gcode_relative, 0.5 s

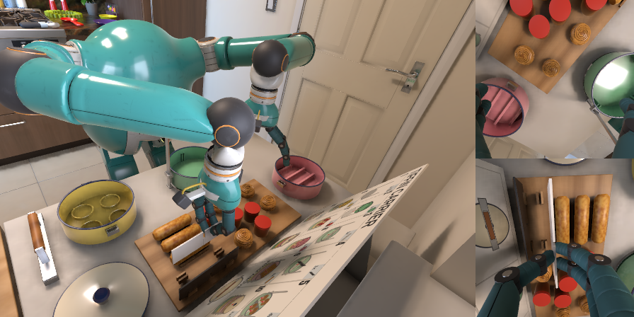R 614 -117 888, -7 0 -100, -100 -3 7, 0, tips 0 -7 144, 12 6 146, -12 6 146. L 509 78 931, 0 -1 -100, -80 -60 1, 126, tips 0 92 134, 12 -90 136, -12 -90 136. Camera 862 -325 1283, -58 58 -57, 64 76 12

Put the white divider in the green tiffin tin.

T1 G91 G1 X-86.5 Y68.4 Z32.9 A0.4 B0.5 C-0.5 S0.0
T2 G91 G1 X72.2 Y48.2 Z-0.4 A0.4 B-0.4 C3.5 S126.1
